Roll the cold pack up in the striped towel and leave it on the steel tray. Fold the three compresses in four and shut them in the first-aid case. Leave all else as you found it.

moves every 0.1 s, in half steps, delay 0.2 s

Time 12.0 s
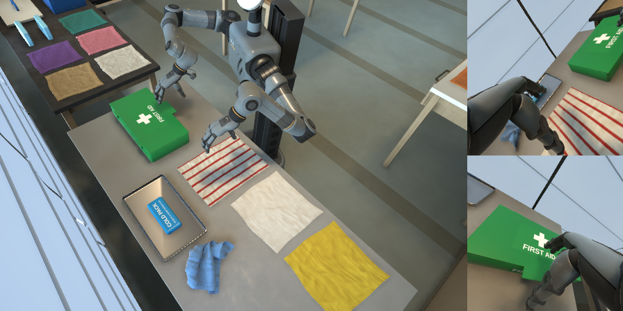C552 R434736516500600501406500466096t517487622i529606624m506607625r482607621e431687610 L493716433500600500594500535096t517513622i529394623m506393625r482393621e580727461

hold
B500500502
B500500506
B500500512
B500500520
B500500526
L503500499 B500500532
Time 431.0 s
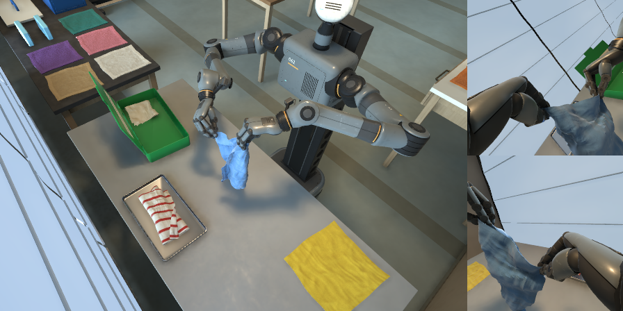C552 R489707436543571445434482427000t515543623i524550625m506550626r487548621e483704568 L514683405454589491587546518000t512456623i523453624m506448627r487452621e645673403

R499482513516512524500 L506514501500484496500
R501482514515512525500 L506516501502484497500
R501484514515512525500 L506516501503484495500
R502484513516512524500 L505516503501484494500
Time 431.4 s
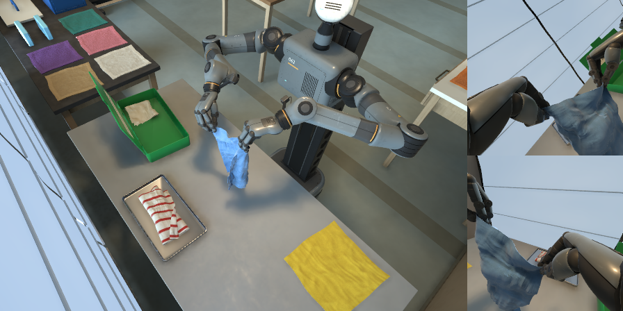C552 R488703440522585452432478430000t515544623i524550625m506551626r487548621e481698567 L516687405459590486585543531000t512456623i523453624m506448627r487452621e643675403

R500484512516512524500 L505516503501484494500
R500484512515512522500 L505518503502484497500
R503486511514512524500 L508518502502484497500
R503486511516510524500 L508518502501484494500
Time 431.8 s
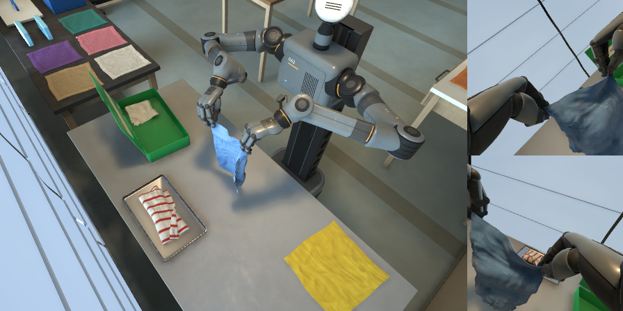C552 R487701443504591460430474434000t514544623i524550625m506551626r487548621e480693562 L517690405464592484583539540000t512456623i523453624m506448627r487452621e641676402

R504486509515510522500 L505516503501486494500
R502488508512510519500 L503514502502486497500
R501492505511508516500e498476480 L503512502502488497500
R501492505509506512500 L503510502499492497500e494496499
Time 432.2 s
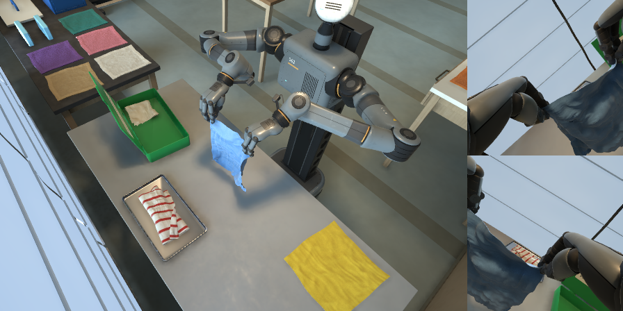C552 R487698446485594470430469436000t514544623i524550625m506551626r487548621e479688557 L518694406469593481579536549000t512456623i523453624m506448627r487452621e638678401

R500494504506504510500t508535480 L503506502499494497500e497496498
R501496503505504507500 L502504501501496498500
R501498503
L500502500500498500500
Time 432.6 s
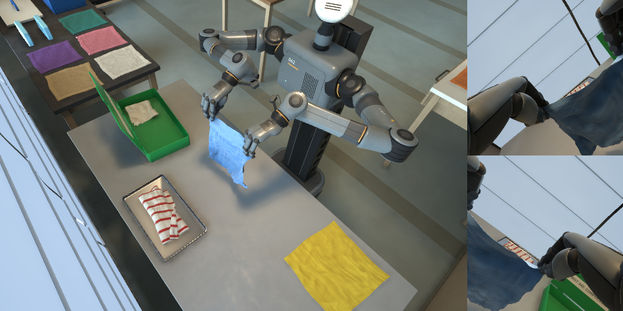C552 R487696447476594476430466437000t514545623i524550625m506551626r487548621e479685554 L519696406472594480577534554000t512456623i524453624m506448627r487452621e637678400

hold
hold
hold
hold
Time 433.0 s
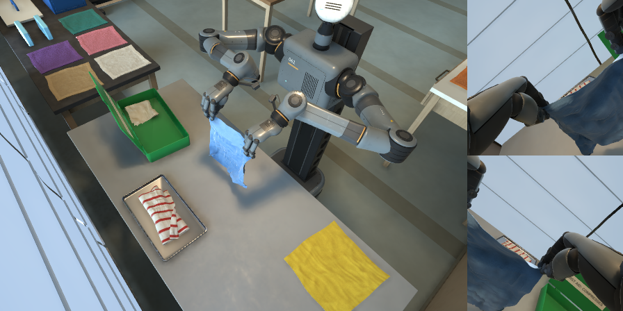C552 R487696447475594477430466438000t514545623i524550625m506552626r487548621e479685554 L519696406472594480576534555000t512456623i524453624m506448627r487452621e636678400

hold
hold
hold
hold
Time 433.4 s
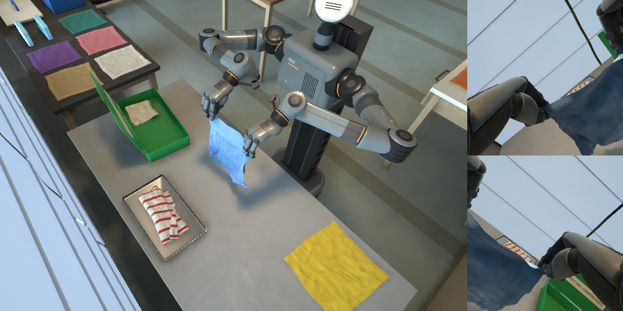C552 R487696447475594477430466438000t514545623i524550625m506552626r487548621e479685554 L519696406472594480576534555000t512456623i524453624m506448627r487452621e636678400

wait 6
L502500501
R501502503 L502502501
R502504504 L502506504
R501506505 L504508505501500498500
R502510508 L506512506
R503514511501500498500 L507514509
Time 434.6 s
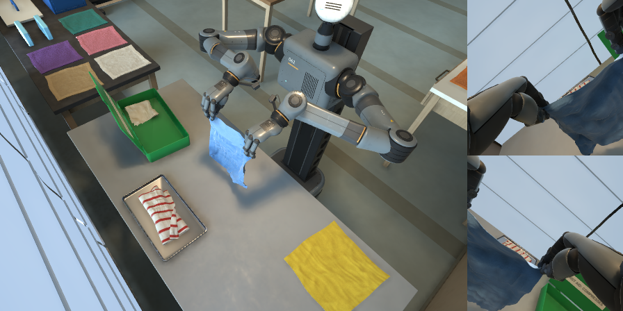C552 R487697448475594477430466437000t514545623i524550625m506552626r487548621e479685555 L519697407472594480576534555000t512456623i524453624m506447627r487452621e637678400

R505516512 L507518509
R504516514 L508520510503500499500
R504520514503500499500 L508524510
R504522514 L507524509501500498500
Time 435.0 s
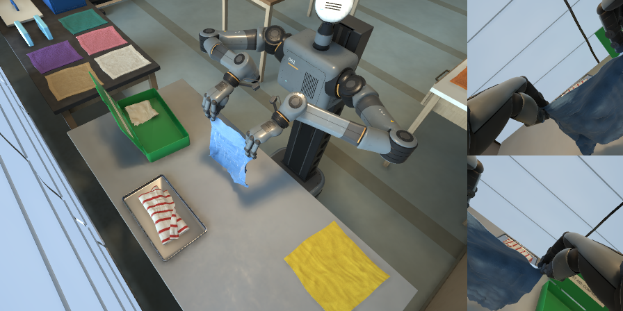C552 R488700450476594477429467437000t514545623i524550625m506552626r487548621e479687557 L521701408473594480577533555000t512456623i524453624m506447627r487452621e638679401

R503522511 L505526507502500497500
R499522509503500499500 L503526506
R497524505 L500526504501500498500
R495524501501500498500 L497526501501500498500
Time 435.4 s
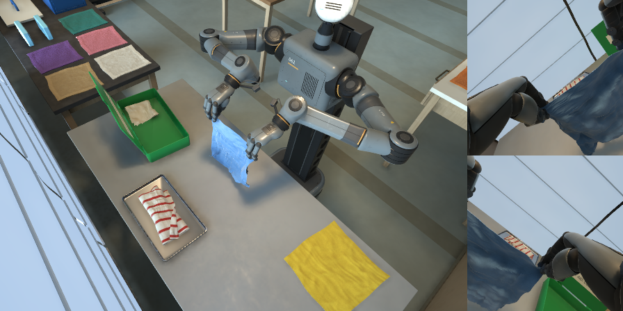C552 R488705452476595479429468437000t514545623i524550625m506552626r487548621e479689560 L522706410474595482577531555000t512456623i524452624m506447627r487452621e639681401

R491524499502500497500 L494526494502500497500
R489524496 L491526492
R484526491503500499500 L487526490501500498500
R484528488504500498500 L485526486502498497500
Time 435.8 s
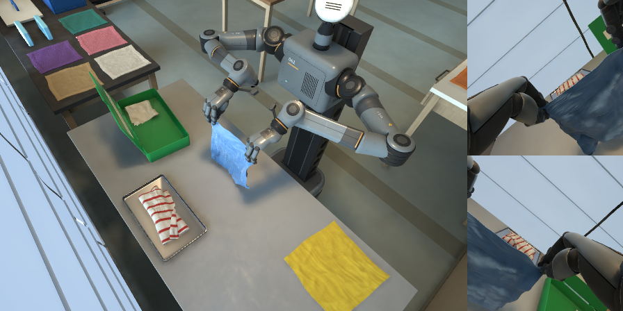C552 R487711452478596480429470436000t514545623i524550625m506552626r487548621e479691561 L521713410476596483578529556000t512456623i524452624m506447627r487452621e637684400

R481526484 L484526484
R480528483501500498500 L481524482503500499500
R478528482501500498500 L479526481503500499500
R476528481501500498500e501504491 L477528480502500497500
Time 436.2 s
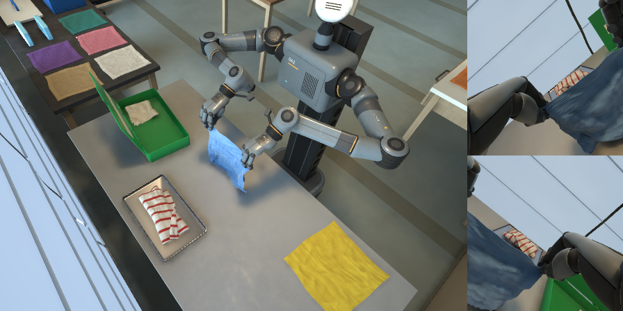C552 R483717449480596482429473436000t514545623i524550625m506552626r487548621e480693559 L517719407478596484578527556000t512456623i524452624m506447627r487452621e634688400

R473528479502500497500 L475530479
R472530477 L473530479501500498500e478512498
R472530477503500499500 L472530477502500497500
R471530478503500499500 L470530476
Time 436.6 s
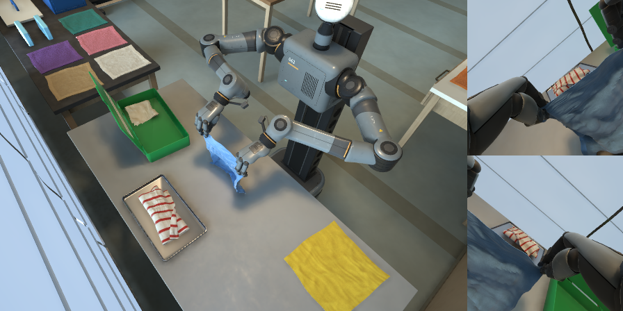C552 R478722446482597483428475435000t514545623i524550625m506552626r487548621e480695557 L513724403480597485579525557000t512456623i524452624m506447627r487452621e629691400

R469530477501500498500 L470532476503500499500
R469532477501502498500 L472530477503500499500
R470530476501500498500 L472530477502500497500
R470530476501500498500 L470530476
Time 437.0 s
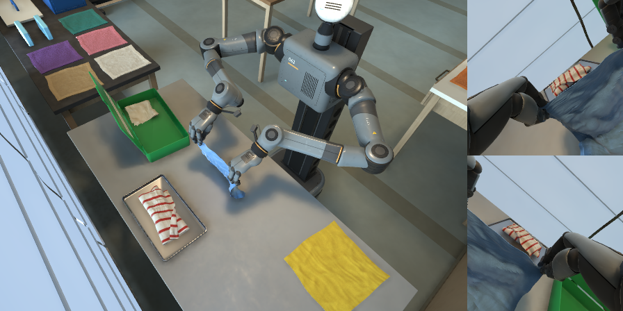C552 R472729441483597485428477435000t514545623i524550625m506552626r487548621e480698553 L506731398482597487579522557000t512456623i524452624m506447627r487452621e624695400

R469530477501500498500 L470530476
R471530478 L472530477500500500500
R473528479 L474528478
R473526479e502504480 L474526478
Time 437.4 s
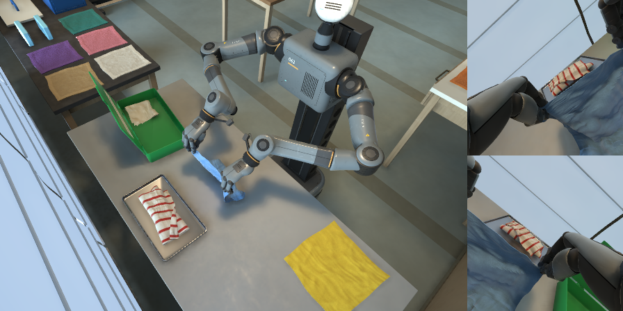C552 R466736435484598486427479435000t514545623i524550625m506552626r487548621e481700549 L500738393483598488580521557000t512456623i524452624m506447627r487452621e618699400

R473526479500500500500 L473526479e475508504
R473526479 L474526480
R476524481 L476522481
R480520483 L481520482
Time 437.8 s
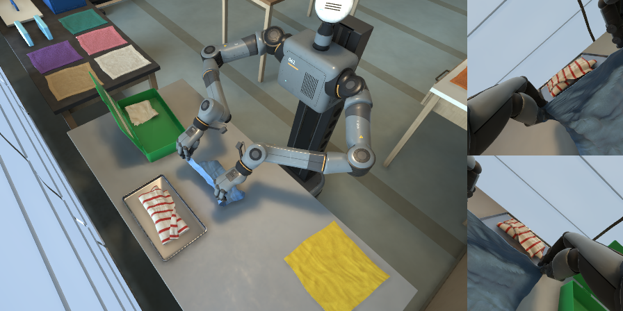C552 R460742431484598486427479435000t514545623i524550625m506552627r487548621e482701545 L494744388483598488580520557000t512456623i524452624m506447627r487452621e612701402

R482516487 L483516485
R485514489 L485514489
R487512490 L489512491
R491508492 L492508490500498500500
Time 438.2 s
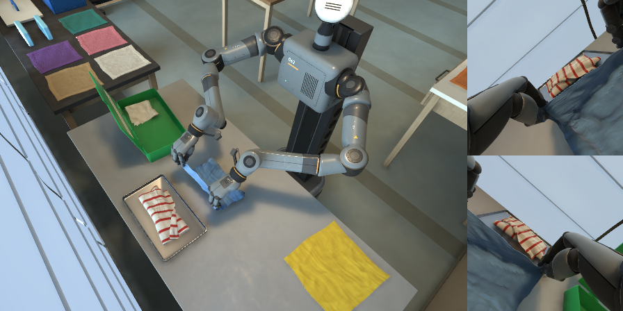C552 R455746427485598486427479435000t514545623i524550625m506552627r487548621e483703541 L490748385483598488580520557000t512456623i524452624m506447627r487452621e608703403

R493504496 L494504494
R497502498 L497502498
hold
R500500500 L500500500
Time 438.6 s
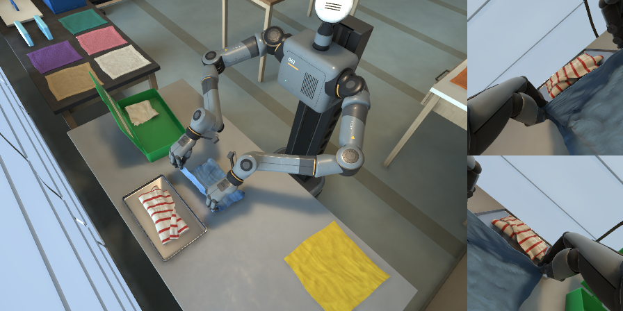C552 R454748426484598486427479435000t514545623i524550625m506552627r487548621e483704540 L488750383483598488579520557000t512456623i524452624m506447627r487452621e606704403

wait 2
R501500503 L503500502
R504498505499500502500 L505498503499500502500
R509496508498500503500 L509496508498500503500
R513496513495500504500 L515496511497500505500
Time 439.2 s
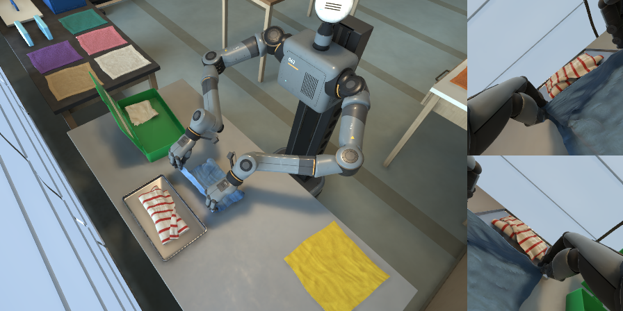C552 R454748426484598486427479435000t514545623i524550625m506552627r487548621e483704541 L488750384483598488579521557000t512456623i524452624m506447627r487452621e607704403

R516498516494502506500 L518498513496500507500
R521498519493502508500 L520498517493500508500
R523498520492500509500 L524496519492500509500
R525496521492500509500e498506527 L525498521494500510500
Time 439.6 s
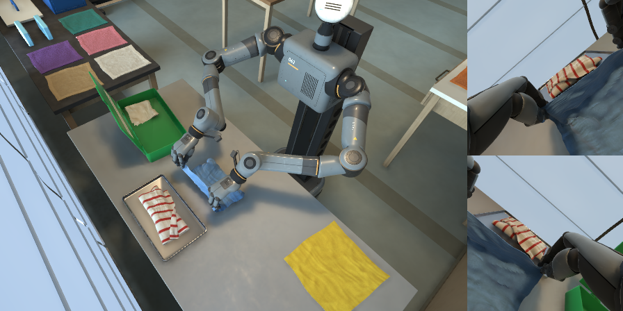C552 R457748428480597483428474436000t514545623i524550625m506552627r487548621e483706545 L491750386479597485578526556000t512456623i524452624m506447627r487452621e612706403

R525500521492500509500e499506525 L525500521494500510500
R525502521492500509500 L526500520494500510500
R526508520492500509500 L526504520494500510500
R523508520492500509500 L524506519492500509500e530512504
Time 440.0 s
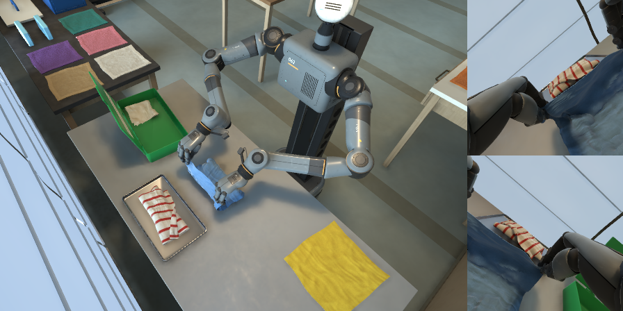C552 R462747433474594477430465438000t514545623i524550625m506552627r487548621e483708551 L496749390472594480576535555000t512456623i524452624m506447627r487452621e620709403

R521510519492500509500 L522508518491500511500e527512505
R522512518492500509500 L522510518493500512500
R522516518492500509500 L523514516494500510500
R520516517492500509500 L521514515492500509500
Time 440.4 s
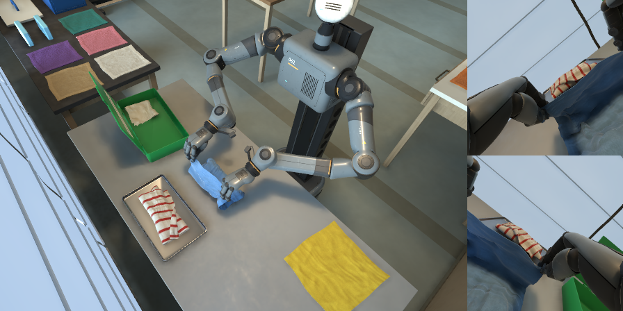C552 R467749437467589470433455440000t514545623i524550625m506552627r487548621e484712556 L501751395463589474573545552000t512456623i524453624m506447627r487452621e626712404

R518518517492500509500 L520516514492500509500
R516518516492500509500 L520518514494500510500
R517520515493500508500 L518518513495500509500
R515520514493500508500e507512511 L518518513495498509500
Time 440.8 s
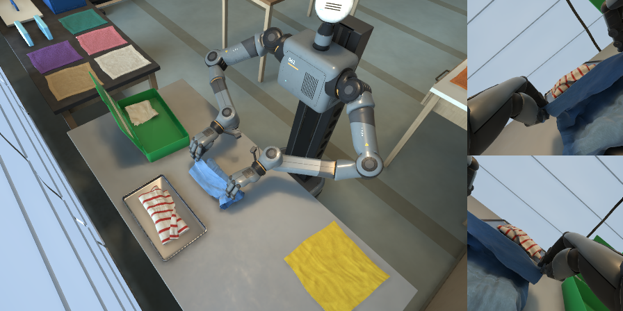C552 R472752440460585465437447443000t514545623i524550625m506552627r487548621e486716560 L506754398457585469569553549000t512456623i524453624m506447627r487452621e631717407

R513520513493500508500e507510509 L516520512495498509500
R513522513493500508500 L516520512493500508500
R513520510493500508500 L515520511493500508500
R511518509494500506500 L513518510496500507500
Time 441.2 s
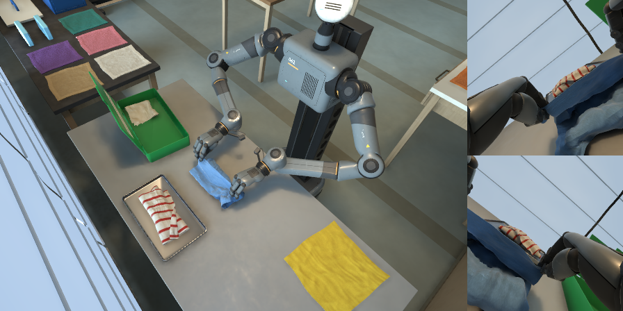C552 R474756443456581461439442446000t514545623i524550625m506552627r487548621e488719562 L509758400453581466566558548000t512456623i523453624m506447627r487452621e635721410

R509514508497500505500 L510514506497500505500
R508512507497500505500 L509512505497500505500
R504508505 L505508503
R502506504 L503504502499500502500
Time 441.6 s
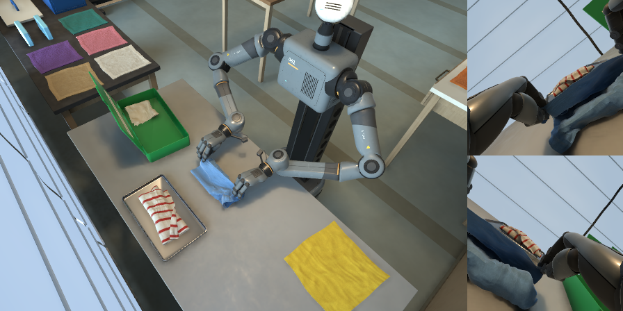C552 R477760445453577458442437448000t514545623i524550625m506552627r487548621e490722563 L511762403449578463563563545000t512456623i523453624m506447627r487452621e638724412

L503502499499500502500
hold
hold
hold
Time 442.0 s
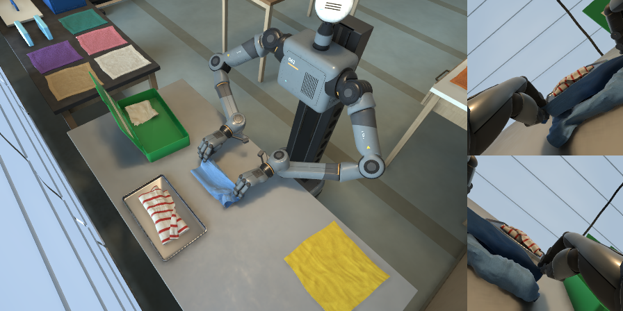C552 R477761445452577458443436449000t514545623i524550625m506552627r487548621e490722564 L512762403448577463562564545000t512456623i523453624m506447627r487452621e638725413

R501502503499500502500 L502502501
R502504504 L504504505499500502500
R506510506496500502500 L506506506e504498500
R509512508 L508508507498500503500e504500500
R509514508498500503500 L508510507
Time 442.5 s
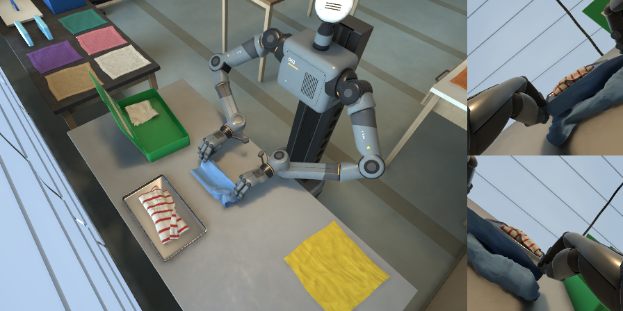C552 R478762445452576457443435449000t514545623i524550625m506552627r487548621e491723564 L512763404447576462562565545000t512456623i523453624m506447627r487452621e639725413

R509512508498500503500 L509512508498500503500
R510514506498500503500 L509510508498500503500
R510514506498500503500 L509510508498500503500
R508510507496500502500 L506508506
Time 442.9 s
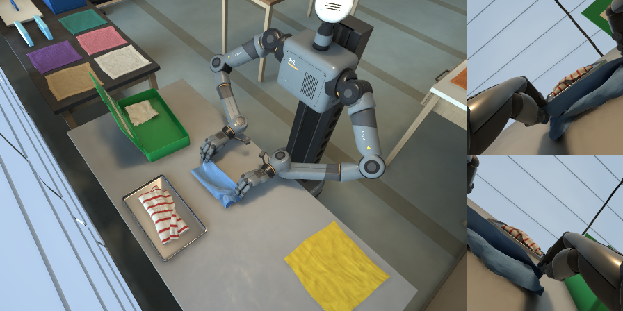C552 R480764447450574455445433450000t514545623i524550625m506552627r487548621e492725565 L514765405446574461560567544000t512456623i523453624m506447627r487452621e640726414

R504506505 L504506505499502502500
L502504504
R502502501
hold
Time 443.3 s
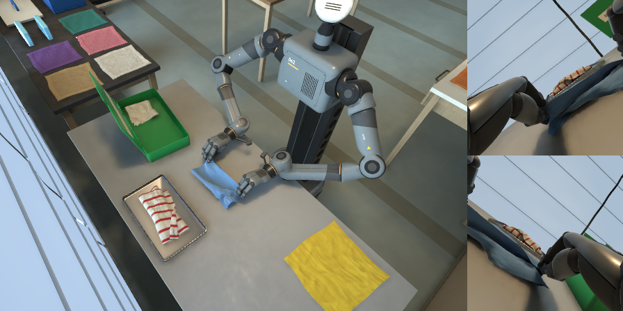C552 R481766448449573454445431452000t514545623i524550625m506552627r487548621e493726565 L515767406444573461560568543000t512456623i523453624m506447627r487452621e641727415

R500500500
hold
Rt508532482i498479489m500486492r500501500 Lt510467481i499518490m500515491r500499500
Rt505516491i499491495m500496495r499508501 Lt507482491i500505497m500505495r499493501
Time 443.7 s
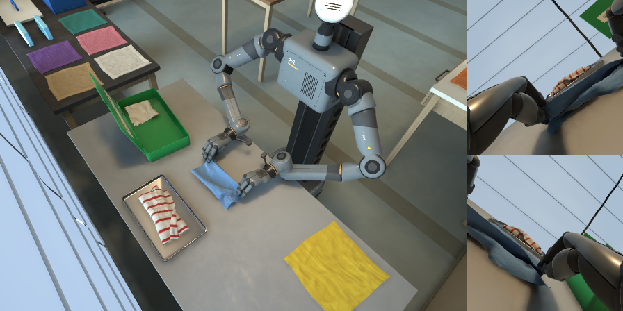C552 R481766448449573454445432452000t514545623i524550625m506552627r487548621e493726565 L515767406444573461560568543000t512456623i523453624m506447627r487452621e641727415

Rt503493500i501509500m500505497r498518502 Lt505507500i501488501m500495497r499484501
Rt503481501i502517500m500512499r498518500 Lt505518501i502480502m500490497r498481500
Rt503477502i502517501m500512500r499513500 Lt503521501i502481501m500487498
Rt502481501i501515500m500514500r499506499 Lt502516501i501486500m500488500
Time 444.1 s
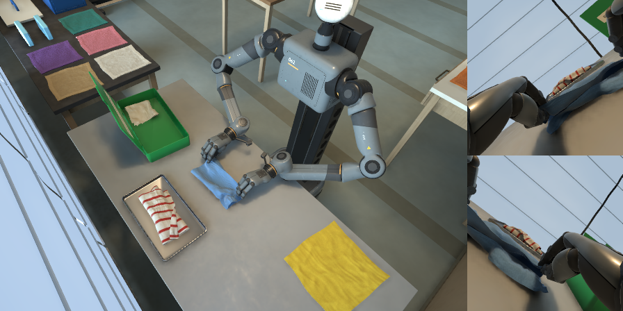C552 R481766448449573454445432452009t516535623i525561624m506560625r486565622e493726565 L515767406444573461560568542009t516466623i525439625m506440624r486436621e641727415

Rt500493501i501505500m500507500r500502499 Lt501506501i500495500m500494501
Rt499500500i500501500m500502500 Lt501500501i500499500
Rm500499500
Rt500502500i500499500
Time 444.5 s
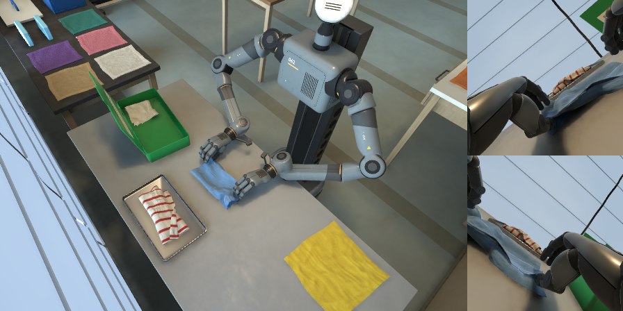C552 R481766448449573454446431452029t517524624i526569625m506569625r486568621e493726565 L515767406444573461560568542027t517475624i525431625m506431625r486432621e641727415

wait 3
R503498502 L502498501
R505496503 L503496502498498499500
R505494503502500501500 L505494503
R504496505 L506496506
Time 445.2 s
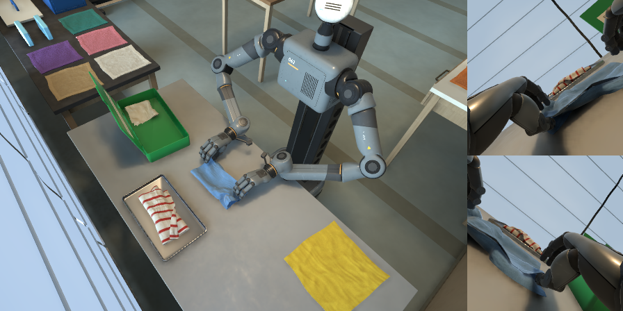C552 R482766448449573454446432452027t517525624i525568625m506568625r486568621e493726566 L515766406445573460560568542026t517475624i525432625m506432625r486432621e641727415

R506498506e497494501 L508496507
R511500509 L511498509
R520498514 L518498513
R526496520 L526496520
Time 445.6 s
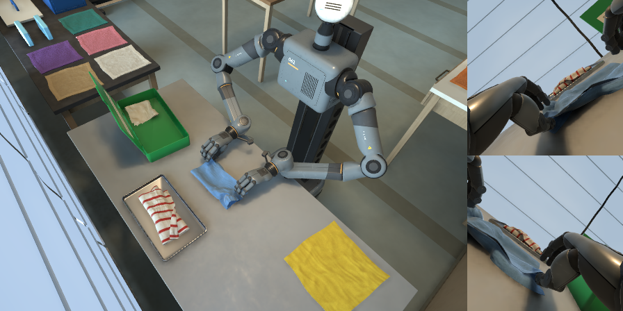C552 R483765449449573455446432451027t517525624i525568625m506568625r486568621e493726566 L517766408445573460560568543026t517475624i525432625m506432625r486432621e642726415

R530494524 L530494524
R528492523 L526492522
R517488515502500497500 L518488513504500498500
R507480504507500492500e492488502 L506480506507500492500
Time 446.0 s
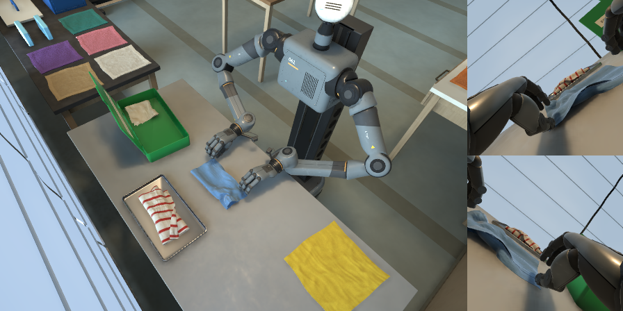C552 R490764455449573455446432451027t517525624i525568625m506568625r486568621e494726570 L523764413445573460560568543026t517475624i525432625m506432625r486432621e647725416

R500468500511500490500e486480496 L500470500509500489500e497476482
R498462499513500487500e485478498 L498460499509500484500e494468478
R497456498513502487500e486478496 L498456499509500484500e492468479
R498456496513502487500 L497458501511500485500
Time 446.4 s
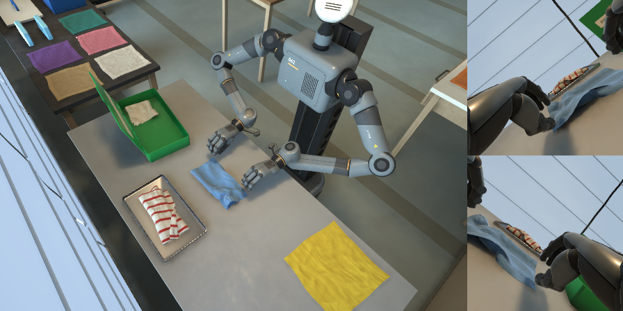C552 R490758455455580460441439447027t517525624i525568625m506568625r486568621e491723570 L524759413451580464565561547026t517475624i525432625m506432625r486432621e647720413

R498464496513500487500 L497464498511500485500
R496472495513500487500 L493472496511500485500
R492476493513500487500 L491478492509500484500
R487480490513500487500 L487480490510500483500
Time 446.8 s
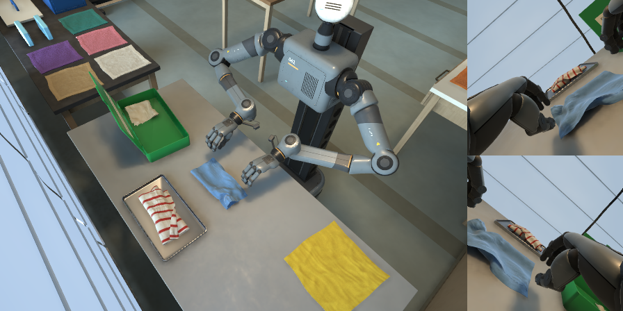C552 R490751454463587468435451442027t517525624i525568625m506568625r486568621e489719568 L523751412460587471570549551026t517475624i525432625m506432625r486432621e645714409

R483482485511500485500 L484482488512500484500
R480484483511500485500 L479486485511500485500
R478488482512500488500e487478479 L478490482510500487500
R478492482511500490500e489478480 L478492482507502488500
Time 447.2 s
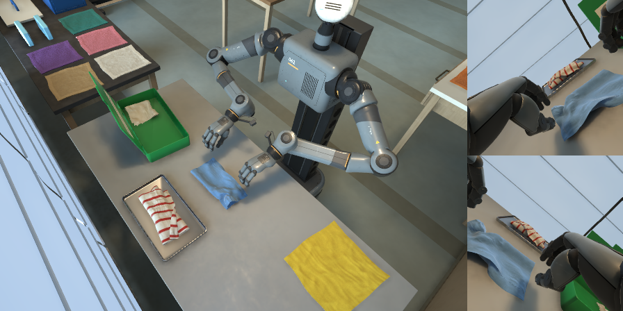C552 R487747452473593476430464438027t517525624i525568625m506568625r486568621e486715565 L520748410471593478575536555026t517475624i525432625m506432625r486432621e639710406

R481494484507500492500 L481494484506502490500
R485496489504500493500 L485496489504500493500
R491498495503500495500 L491498495502500497500
R496496495 L495498497501500498500
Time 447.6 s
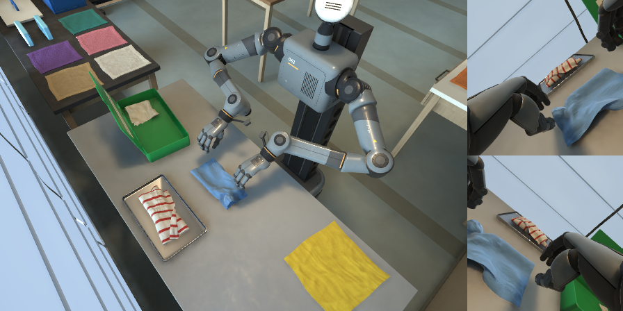C552 R483746449479596482428472436027t517525624i525568625m506568625r486568621e485712561 L516746407478596483578528556026t517475624i525432625m506432625r486432621e634708404

hold
hold
hold
L500504500501500498500
L500508500504498498500
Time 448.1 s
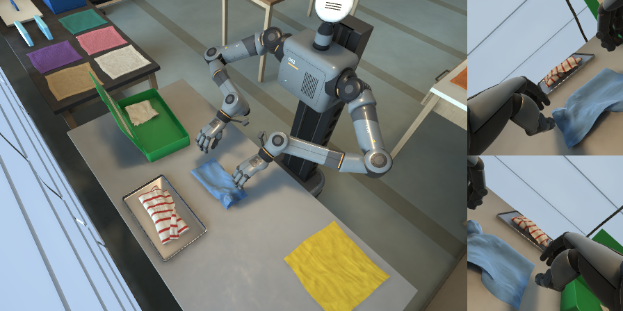C552 R482746448480596482428473436027t517525624i525568625m506568625r486568621e485712561 L515746406479596484578527556026t517475624i525432625m506432625r486432621e633708404

L498514499506498494500
L497520498507498492500
L496524495508498491500
L494526494510498487500
